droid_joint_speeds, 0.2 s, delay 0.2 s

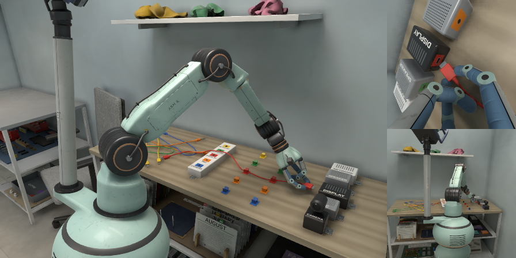R joints 25 41 93 -64 36 -60, 463 -392 36, 0 -65 -76, 0 76 -65, 24, tips 0 28 102, 17 4 147, -13 -4 144. Torso joints 228. Base. Camera -478 -604 622, 73 57 -37, 60 -80 -3

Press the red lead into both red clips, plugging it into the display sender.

[0.00, 0.00, 0.00, 0.00, 0.00, 0.00, 0.94, 0.000, 0.000, 0.000, 0.009, 0.006, 0.011, -0.001, -0.009, -0.005, 0.000, 0.000, 0.000, 0.00]
